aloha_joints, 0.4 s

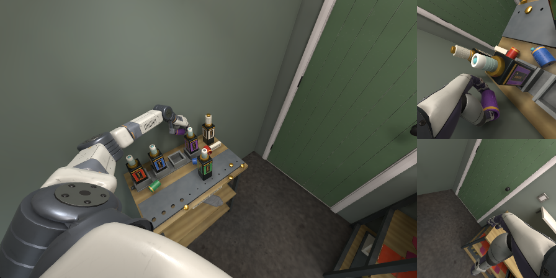R joints -1 142 -33 122 -32 7 163, 427 -456 392, 0 0 -100, 100 0 0, 96, tips 15 -12 123, 21 106 124, 4 106 125, -13 107 122, -28 104 102. L joints 39 57 -39 61 71 -47 -49, 619 563 159, 9 38 -92, -85 52 12, 36, tips 15 -24 123, 24 -75 126, 7 -76 125, -10 -42 56, -22 -41 51. Torso joints 849. Base. Head 32 44. Camera 120 43 765, 61 38 -69, 53 -85 0
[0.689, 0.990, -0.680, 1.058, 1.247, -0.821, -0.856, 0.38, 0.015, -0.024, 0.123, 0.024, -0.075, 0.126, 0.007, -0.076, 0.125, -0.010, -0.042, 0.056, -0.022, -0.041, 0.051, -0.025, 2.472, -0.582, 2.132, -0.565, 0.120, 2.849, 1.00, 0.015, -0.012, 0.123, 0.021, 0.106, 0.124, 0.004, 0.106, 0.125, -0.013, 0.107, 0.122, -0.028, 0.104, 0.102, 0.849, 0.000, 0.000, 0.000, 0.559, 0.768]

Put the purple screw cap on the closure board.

[0.686, 1.133, -0.619, 1.302, 1.344, -0.978, -0.777, 0.23, 0.016, -0.036, 0.121, 0.022, -0.062, 0.123, 0.006, -0.065, 0.122, -0.010, -0.041, 0.057, -0.021, -0.041, 0.051, -0.025, 2.472, -0.583, 2.132, -0.565, 0.120, 2.849, 1.00, 0.015, -0.012, 0.123, 0.021, 0.106, 0.124, 0.004, 0.106, 0.125, -0.013, 0.107, 0.122, -0.028, 0.104, 0.102, 0.849, 0.000, 0.000, 0.000, 0.558, 0.768]
